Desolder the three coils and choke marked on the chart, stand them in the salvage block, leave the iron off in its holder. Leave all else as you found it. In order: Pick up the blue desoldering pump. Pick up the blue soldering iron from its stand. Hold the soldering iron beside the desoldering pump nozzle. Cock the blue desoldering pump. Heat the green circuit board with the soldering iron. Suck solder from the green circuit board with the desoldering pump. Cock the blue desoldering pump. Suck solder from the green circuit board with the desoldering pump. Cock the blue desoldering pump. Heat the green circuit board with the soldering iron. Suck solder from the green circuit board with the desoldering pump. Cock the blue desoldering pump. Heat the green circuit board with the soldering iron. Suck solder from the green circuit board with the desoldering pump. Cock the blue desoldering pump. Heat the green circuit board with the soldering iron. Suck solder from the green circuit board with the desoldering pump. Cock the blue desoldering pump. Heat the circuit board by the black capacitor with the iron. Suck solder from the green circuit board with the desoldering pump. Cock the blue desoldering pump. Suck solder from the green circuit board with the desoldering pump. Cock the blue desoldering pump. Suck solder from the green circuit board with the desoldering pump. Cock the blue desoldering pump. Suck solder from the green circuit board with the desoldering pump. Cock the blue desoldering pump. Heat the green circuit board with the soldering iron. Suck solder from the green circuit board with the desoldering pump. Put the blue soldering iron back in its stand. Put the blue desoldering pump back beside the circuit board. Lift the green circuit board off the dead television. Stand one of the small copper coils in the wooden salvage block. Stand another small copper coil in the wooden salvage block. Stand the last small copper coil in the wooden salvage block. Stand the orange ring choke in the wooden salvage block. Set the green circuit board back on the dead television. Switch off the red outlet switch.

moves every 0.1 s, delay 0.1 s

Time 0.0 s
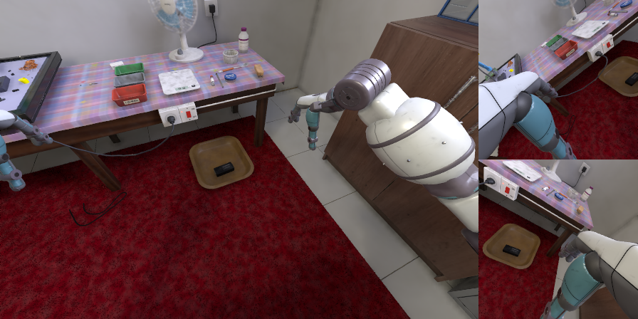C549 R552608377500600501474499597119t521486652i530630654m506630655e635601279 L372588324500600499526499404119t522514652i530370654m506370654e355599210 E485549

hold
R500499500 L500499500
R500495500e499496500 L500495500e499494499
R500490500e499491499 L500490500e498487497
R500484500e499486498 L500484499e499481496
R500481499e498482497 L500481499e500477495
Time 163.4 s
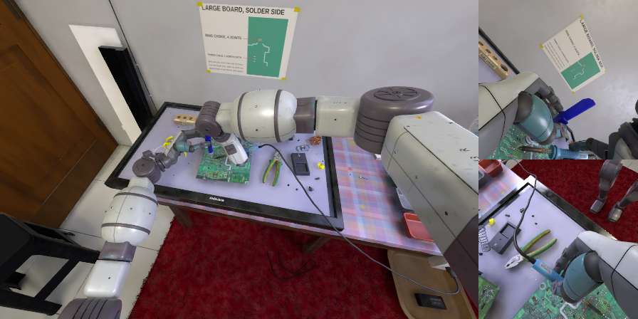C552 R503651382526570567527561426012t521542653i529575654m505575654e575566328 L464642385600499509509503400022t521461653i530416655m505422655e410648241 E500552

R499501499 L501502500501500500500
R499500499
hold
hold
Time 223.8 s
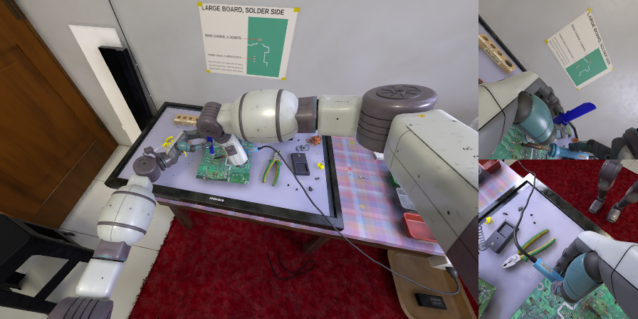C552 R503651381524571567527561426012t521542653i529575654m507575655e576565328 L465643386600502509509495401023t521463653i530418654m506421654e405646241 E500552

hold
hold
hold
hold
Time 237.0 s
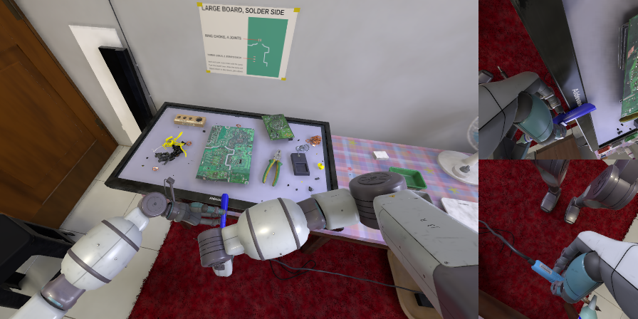C552 R488701295510575565489566426013t520542653i530575654m506576655e585610303 L480679323600500498500400500022t521463653i530419655m506422654e373632222 E500552

R523464485499499498500 L492466503502500500500
R527457500500498495500e519474512 L492467506505500500500
R529452511500497494500 L491470511511500500500
R529452513500497494500 L490471516516500500500
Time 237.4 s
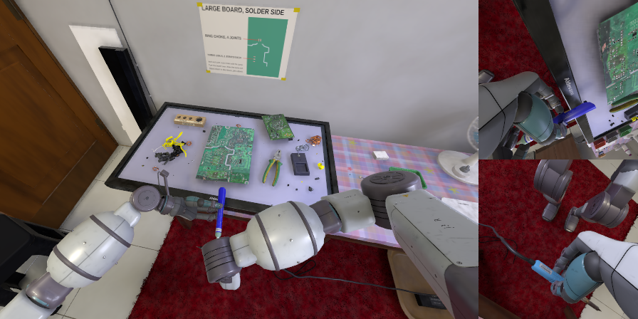C552 R496689289511575565492566425013t520542653i530575654m506576655e591604304 L477668324600500498500400497022t521463653i530419655m506422654e368629223 E500552

R530451513499497493500 L489474517519499500500
R530451513500497493500 L488474518520499500500
R529452515500497493500 L489475518521498500500
R527455518500498493500 L489475520521498500500e495496495
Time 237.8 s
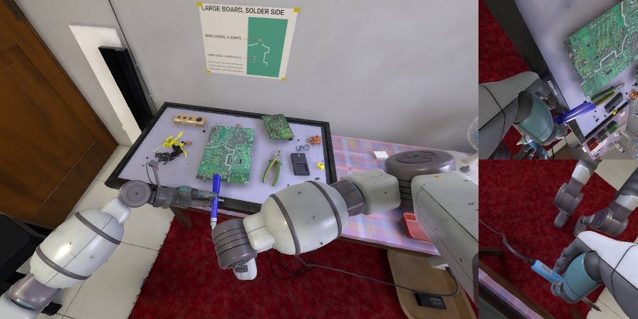C552 R510667294514575565502566425012t520542653i530575654m506576655e603587309 L472656332600502499501405469022t521463653i530419655m506422654e365626221 E500552

R522461526500498494500 L489476520520498500500e497498496
R516469534500498494500 L489476521520498500500
R508478545500498494500 L491480522520498500500
R502484552500498495500e496473512 L492482525521498500500
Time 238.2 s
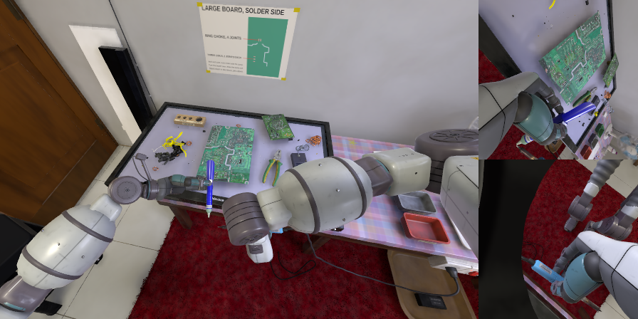C552 R518652305517574565509565424012t520542653i530575654m506576654e608575312 L468646340600502502503418444022t521463653i530419655m506422654e365626220 E500552

R498488556500498495500e492476513 L493486528521498500500
R497489558501498495500e490479512 L495489530520498500500
R496490558501498496500e489483511 L496492532520498500500
R497490558501498496500e488483511 L497493534520498501500
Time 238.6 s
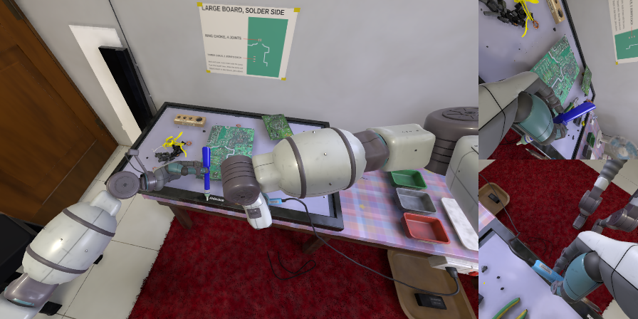C552 R518647328520573566516564425012t521542653i530575654m506576654e604566317 L466641352600502504504437423022t521463653i530419655m506422654e371631222 E500552

R497490557500498496500e487484511 L497495535520498501500
R497490557500497496500e485485511 L498495536520498500500
R497490558500497496500e483486511 L498496535520498500500
R497491557501497496500e481488511 L498495535521498500500
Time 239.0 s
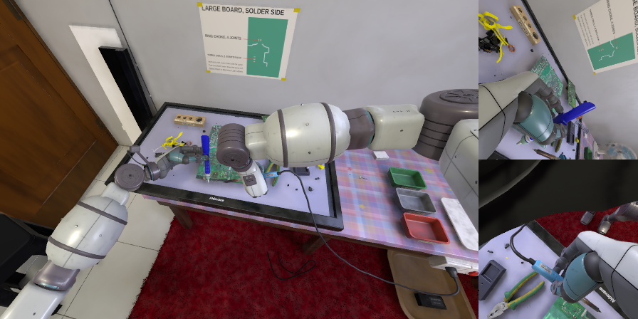C552 R517643351522572566521562425012t521542653i530575654m506576654e598560322 L464638366600502506506461408022t521463653i530419655m506422654e382637229 E500552

R494493554501498496500e478491511 L497494534521498500500
R490499547501498497500e474496511 L498496533520498500500
R485506536 L498499531518498500500
R480512526501499499500 L498503526515498501500
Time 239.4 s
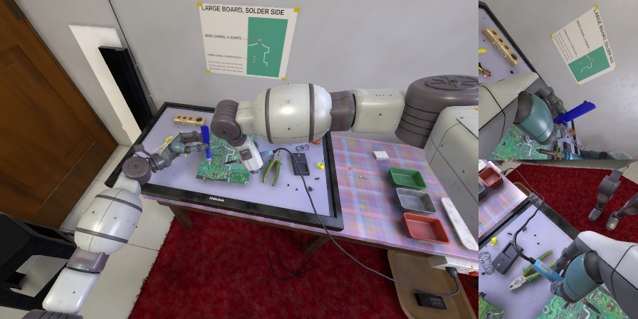C552 R514641372524571566526561425012t521542653i530575654m505575654e589558326 L463636380600500508508489401022t521463653i530419655m506422654e398644238 E500552

R477517518 L499511516509499501500
R476517515 L499517506504499500500
R484512509 L499514501
hold
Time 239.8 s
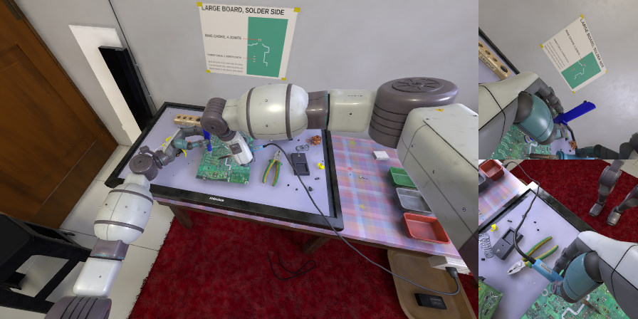C552 R505648380525571566526561425012t521542653i530575654m505575654e578563328 L463641386600500509509500400022t521463653i530419655m506422654e406646241 E500552

hold
hold
R500500500t502529488m501490496
hold
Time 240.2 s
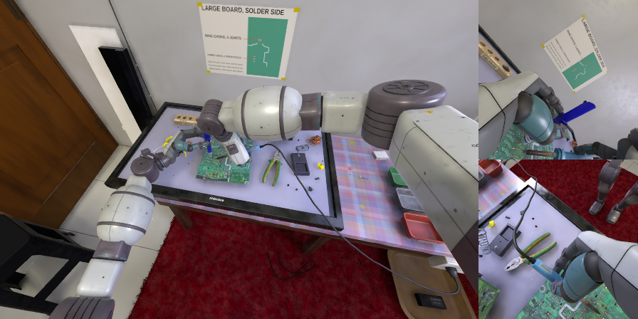C552 R504648380524570567527561426012t521542653i530575654m505575654e578563328 L463642386600500509509500400022t521463653i530419655m506422654e406646242 E500552

hold
R499500500 L499499499
hold
hold
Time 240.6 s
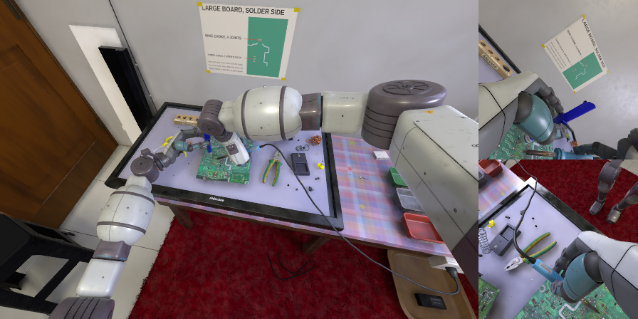C552 R504648380524570567527561426012t521542653i531575654m506575654e578563328 L463642386600500509509500400022t521463653i530419655m506422654e406646241 E500552

hold
R496502505500499502500 L501500500
R492505508500500503500 L501501500
R492506507
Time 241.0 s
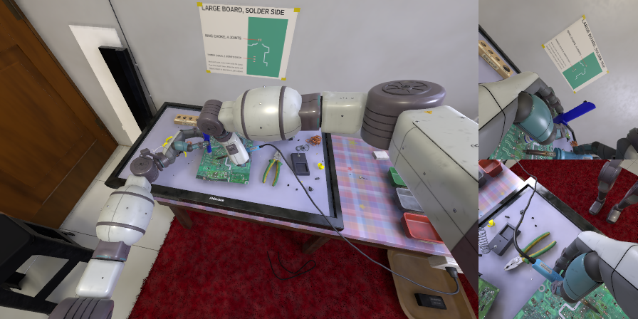C552 R503649381523571567526562426012t521542653i531575654m506575654e577563328 L463642386600500509509500400022t521463653i530419655m506422654e406647241 E500552

R495505503500500501500 L500501500
R499504500 L501501500
R500503499
R500502499 L501501500
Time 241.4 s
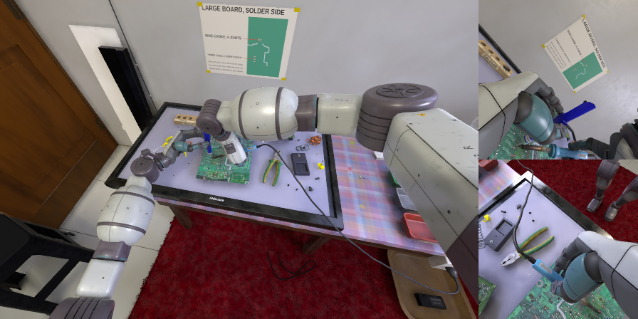C552 R502651382523571567525562425012t521542653i531575654m506575654e576565328 L463642386600500509509500400022t521463653i530419655m506422654e406647241 E500552

R499501499 L500501500
hold
hold
L500500500
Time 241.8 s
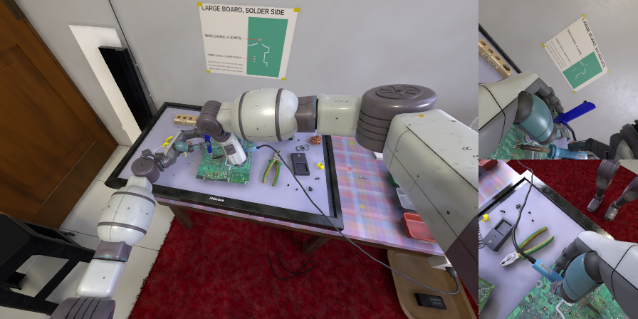C552 R501651382522571567525562426012t521542653i531575654m506575654e576565328 L463642386600500509509500400022t521463653i530419655m506422654e406647241 E500552

hold
hold
hold
hold
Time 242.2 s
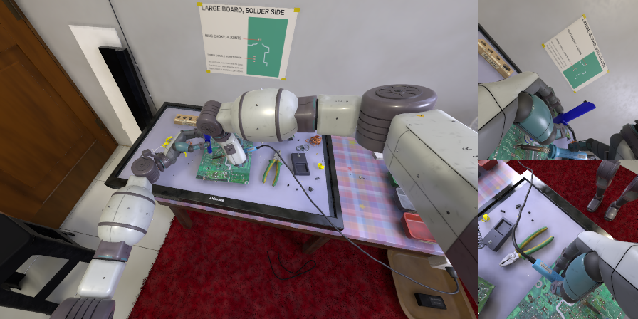C552 R501651382522571567525562426012t521542653i531575654m506575654e576565328 L463642386600500509509500400022t521463653i530419655m506422654e406647241 E500552

R501499499 L501500500
hold
hold
L500499500
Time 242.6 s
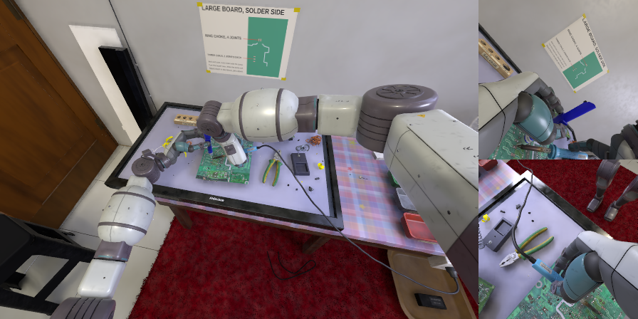C552 R502651382522571567525562426012t521542653i531575654m506575654e576565328 L464643386600500509509500400022t521463653i530419655m506422654e406647241 E500552

hold
Rt501529488
hold
hold
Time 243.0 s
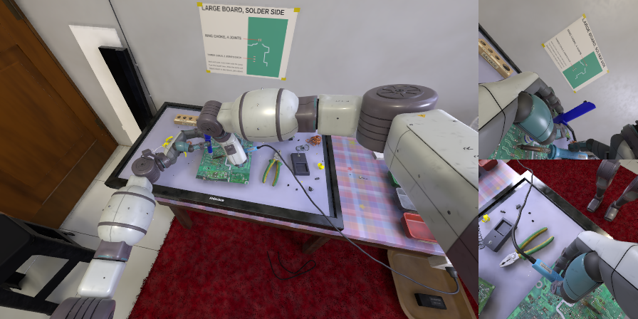C552 R502651382522571567525562426012t521542653i531575654m506575654e576565328 L464642386600500509509500400022t521463653i530419655m506422654e406647241 E500552

hold
hold
L500501500
hold
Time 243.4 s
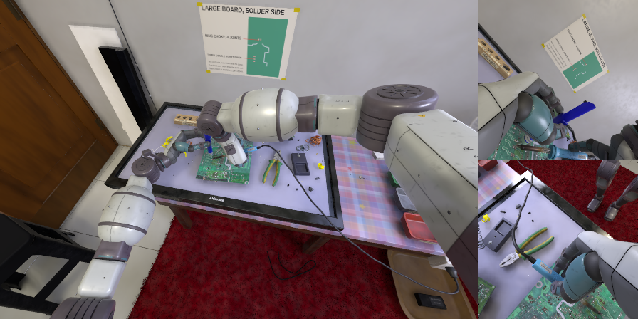C552 R502651382522571567524562426012t521542653i531575654m506575654e576565328 L464642386600500509509500400022t521463653i530419655m506422654e406647241 E500552

hold
hold
hold
hold
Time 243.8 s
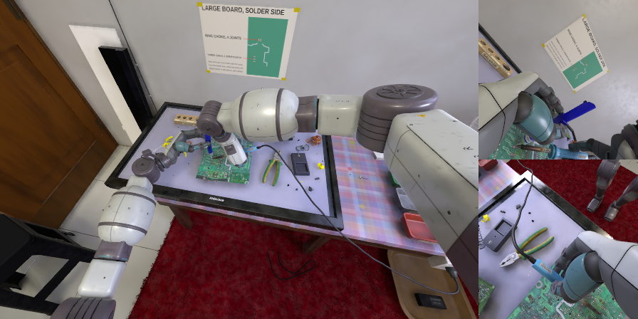C552 R502651382522571567524562426012t521542653i531575654m506575654e576565328 L464643386600500509509500400022t521463653i530419655m506422654e407647241 E500552

hold
hold
hold
L500501500
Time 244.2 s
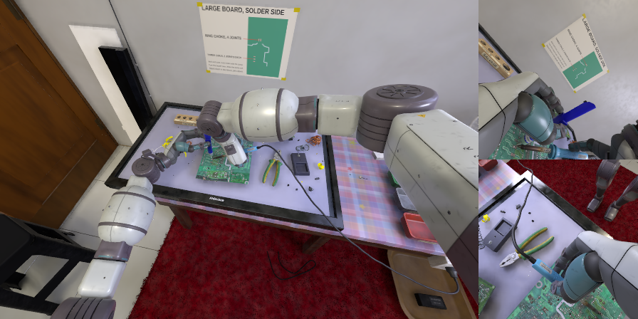C552 R502651382522571567524562426012t521542653i531575654m506575654e576565328 L464643386600500509509500400022t521463653i530419655m506422654e407647241 E500552

hold
hold
hold
hold
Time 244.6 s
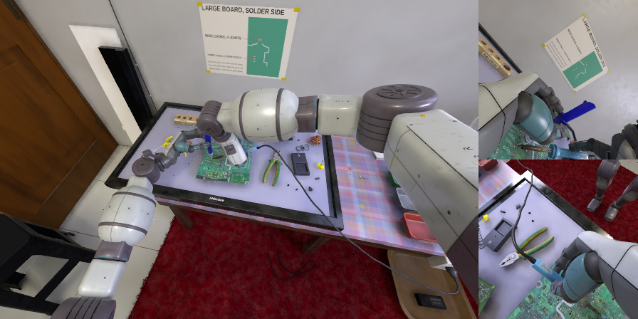C552 R502651382522571567524562426012t521542653i531575654m506575654e576565328 L464643386600500509509500400022t521463653i530419655m506422654e407647241 E500552

hold
hold
hold
hold
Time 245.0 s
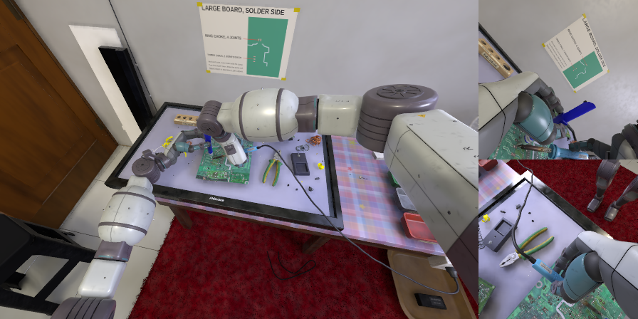C552 R502651382522571567524562426012t521542653i531575654m506575654e576565328 L464643386600500509509500400022t521463653i530419655m506422654e407647241 E500552

Rt500529488 L500501500
R500500500500499500500
hold
hold
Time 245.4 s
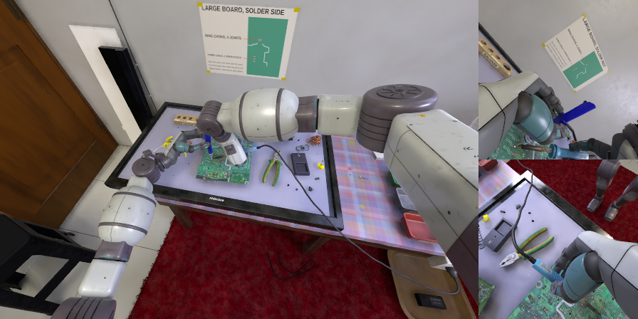C552 R502651382522571567525562426012t521542653i531575654m506575654e576565328 L464643386600500509509500400022t521463653i530419655m506422654e407647241 E500552

hold
hold
R504498500 L499503499
R508497500 L499505499
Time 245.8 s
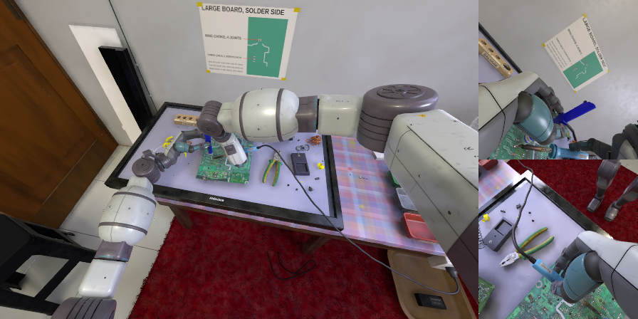C552 R502651382522571567525562426012t521542653i531575654m506575654e577565328 L464643386600500509509500400022t521463653i530419655m506422654e407647241 E500552

R507497500
R503499500
L500500500
hold
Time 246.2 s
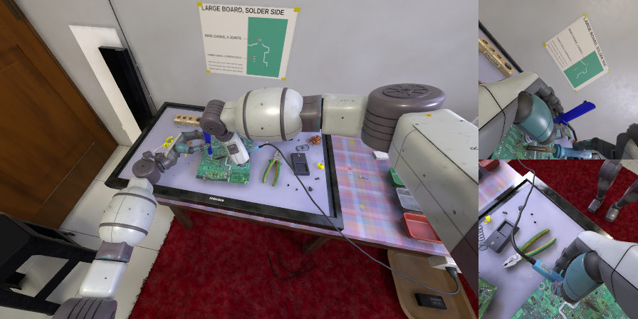C552 R504650382522571567525562426012t520542653i531575654m506575655e578564327 L463645385600500509509500400022t521463653i530419655m506422654e407647241 E500552

hold
Lt501494499i499504499m500502499
Lt501489497i499507498m501504499
Lt502484496i499511497m501505498
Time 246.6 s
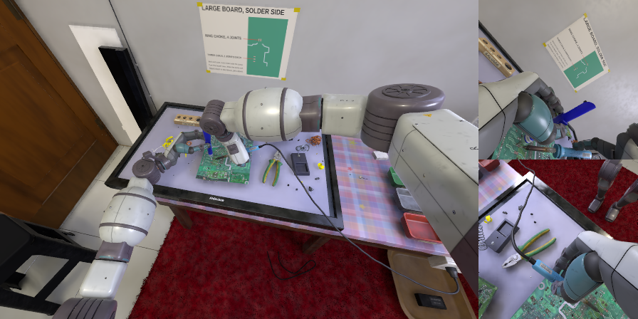C552 R504651382522571567525562426012t520542653i531575654m506575655e578564327 L463645385600500509509500400021t521462653i530419655m506422654e407647241 E500552

hold
Lm500506498
Lt501486496
hold
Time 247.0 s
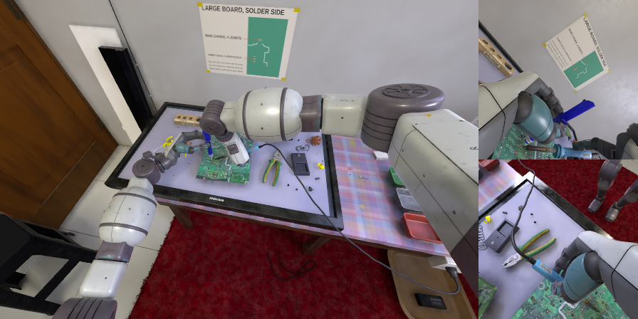C552 R504651382522571567525562426012t520542653i531575654m506575655e578564327 L463645385600500509509500400019t522461653i529420655m506423654e407647241 E500552

R502497499 L500496500
R506493498 L500489500
R509488498 L500483500
R510487497e512489499 L500481499
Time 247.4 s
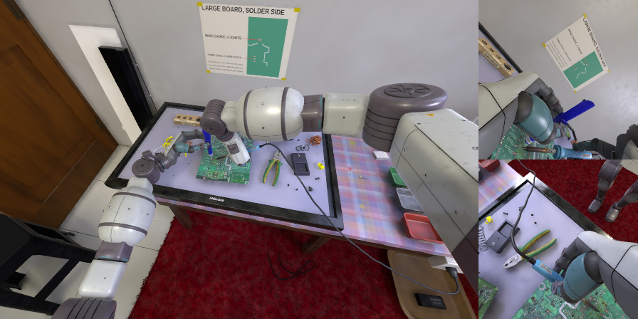C552 R505649381522571567525562426012t520542653i531575654m506575655e581563327 L463642385600500509509500400019t522461653i529420655m506423654e406647241 E500552

R508489498 L500485499
L500492500500500499500
hold
hold
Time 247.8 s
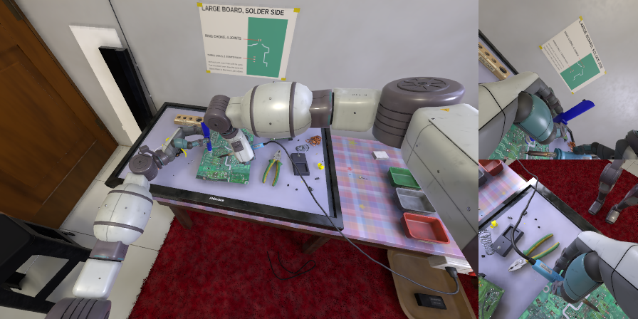C552 R508646381522571567525562426012t520542653i531575654m506575655e583561327 L463637385600499509509500400019t522461653i529420655m506423654e404646241 E500552

hold
R514488489 L492495490498500500500
R526478478 L485491480496500500500
R527480465500501502500 L485493472491501500500e464490475
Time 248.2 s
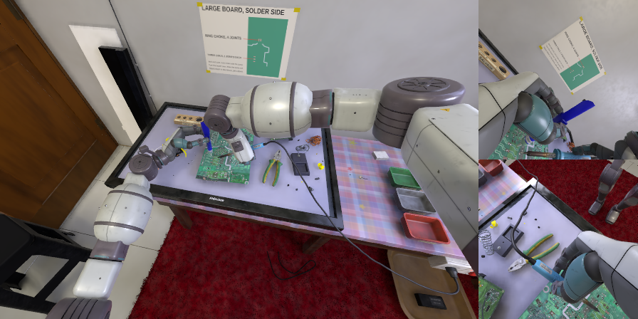C552 R509645379522571567525562426012t520542653i531575654m506576655e585560326 L463637384600499509509499400019t522461653i529420655m506423654e404646240 E500552

R516492456500502503500 L494498470487502500500
R507503449500503504500e524505489 L497503470484501499500
R502508447500503504500e519508490 L498504471483501499500
R500509445500503504500e517511490 L498504470482502499500
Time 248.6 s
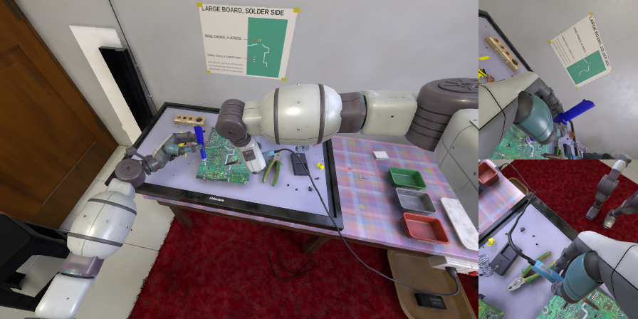C552 R516641360520572567520564426012t520542652i531575654m506576655e600559321 L458636371600500509509480402019t522461653i529420655m506423654e385639227 E500552

R500509445500502504500e515512490 L499503470482502500500
R500509445500502505500 L499504470482502500500
R500510445500503505500 L499505470482502500500
R500510444499503505500 L499504470482502499500
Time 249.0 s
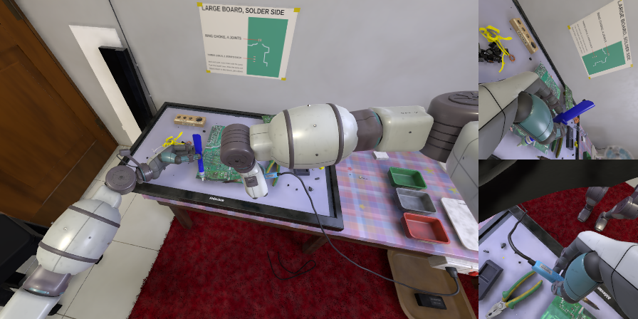C552 R516644339518572567514565426012t520542652i531574654m506576655e606565317 L458637359600501507507456410019t522461653i529420655m506423654e371631221 E500552

R500509445499503505500 L499504470482502499500
R500509445499502505500 L500505471482502500500
R500510445500502504500t503529489e505517491 L500506471482502500500
R499511447500503504500e502519492 L501507472482502500500t500486496i501509498
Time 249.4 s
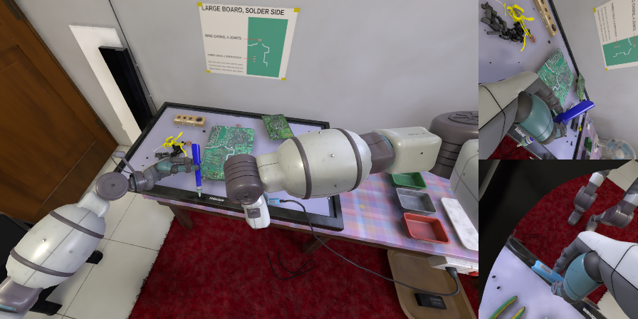C552 R516649316515574566506566425012t519542652i531574654m506576655e609573312 L458639347600502505505435424019t522461653i529420655m506423654e361622216 E500552

R496513450500503505500e498522492 L502509473482502500500
R490520456500503504500 L505513473482502500500
R483526464500502504500 L508517472482502499500
R476533471499502504500 L510522472483502499500
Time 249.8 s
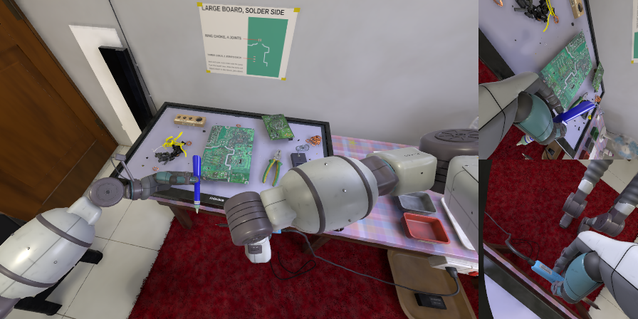C552 R513655297514574566499567426013t520542653i531574654m506576655e606583310 L459643336600502503503418443019t521461653i530420655m506422654e355617214 E500552

R471538477499502504500 L511526474482502499500
R469540479500501504500 L513527475482502500500
R469541480500501504500 L514528475482502500500
R469541480500502504500 L514528475482502500500
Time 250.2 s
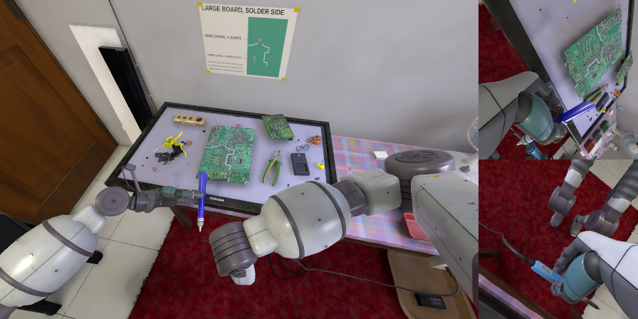C552 R502671288512575566494567426013t520542653i531574654m506576655e594598307 L464654325600501500501406465019t521461653i530420655m506422654e356616213 E500552

R470541481500502504500 L515528475482502500500
R475542485 L515527477484502500500
R480543490500500502500 L516527480487502500500
R487544496e487518490 L517525484490501500500
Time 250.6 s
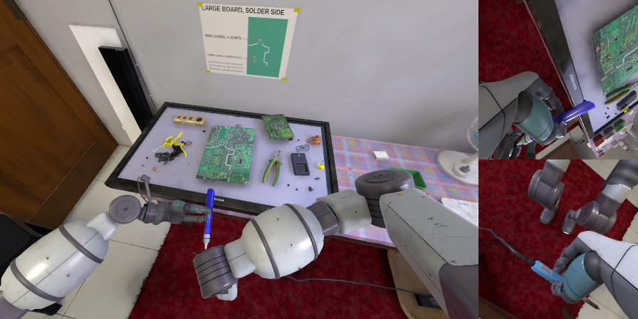C552 R491688281511575566490566426013t520542653i531574654m506576655e584610303 L470665315600500498500401488019t521461653i530420655m506422654e358619214 E500552

R491542501e492513492 L519523487494501500500
R496527511e498504497 L518521491
R499511519e503495503 L518521494
R501500527e507489507 L512518498500500501500
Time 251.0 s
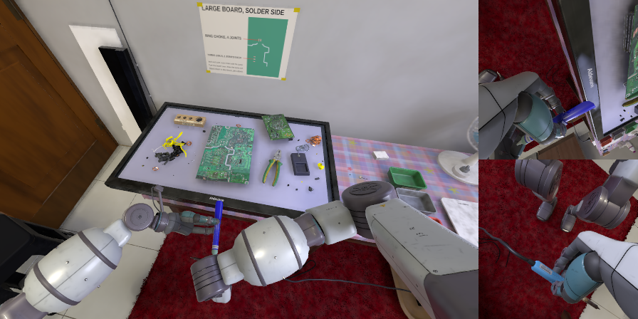C552 R488702283511575566490567426013t520542653i531574654m506576655e582613301 L477674310600499497499400495019t521461653i530420655m506422654e364625214 E500552

R501500528499500501500t504529489e506489508 L507516499
R501500519 L501510500
R500499508500500501500
hold
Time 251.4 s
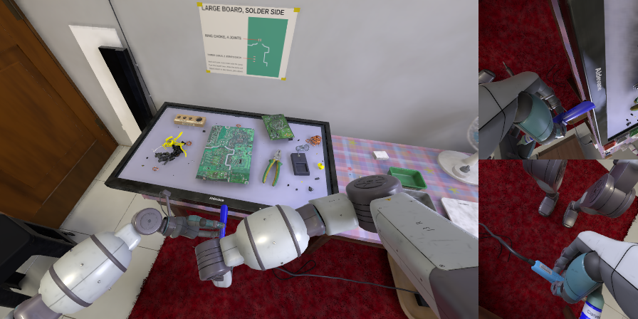C552 R488702292510575565489566425013t520542653i531574654m506576655e583610303 L480679310600500497500400495019t521461653i530420655m506422654e366627214 E500552

L500499500
hold
R500500504 L500500501499500500500
R500500511 L499501503498500501500
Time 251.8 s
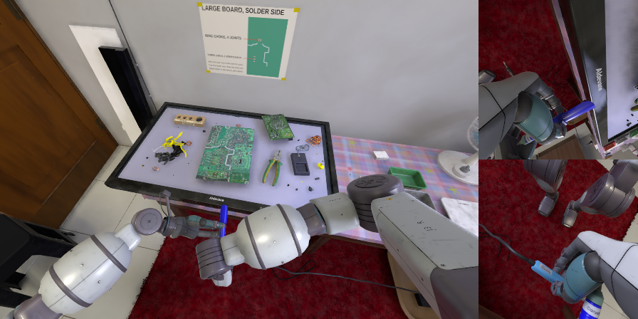C552 R488701292510575565489566426013t520542653i531574654m506576655e584610303 L480679310600500497500400495019t521461653i530420655m506422654e366627214 E500552

R501500517 L499501505497500501500
R501500518 L499501506497500501500
R501500517 L500501506498500501500
R500500514 L500500507499500501500
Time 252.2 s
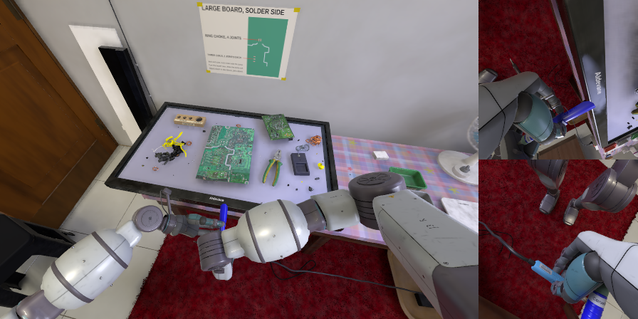C552 R488701297510575565489566426013t520542653i531574654m506576655e584608304 L479680311600501497501400499019t521461653i530420655m506422654e366627216 E500552

R500500513 L501499508
R500500516 L501499510
R501500519 L501498513
R501501522 L501498515t502486496m500507497
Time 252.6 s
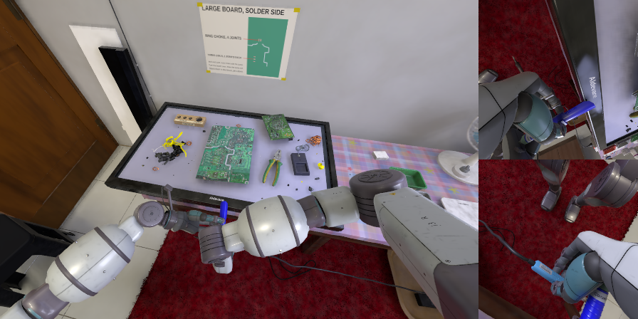C552 R488701303509574566489567427013t520542653i531574654m506576655e584607306 L479680316600502497502400499019t521460653i530420655m506422655e367628220 E500552

R501501523 L501498516
R501501523 L501498515
R502501522t505529489i499482493 L501498513
R502501520 L501499510
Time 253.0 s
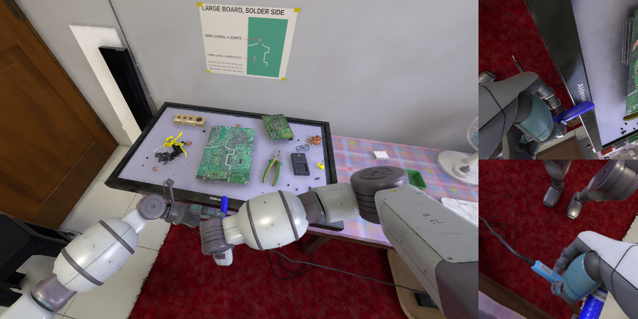C552 R488701309509573568490568428013t520542653i531574654m506576655e584605307 L479680322600502497502400499019t521460653i531419655m506421655e370629225 E500552

R502501517 L501499507
R502502514
R502502512 Lt502488497i499511497
hold
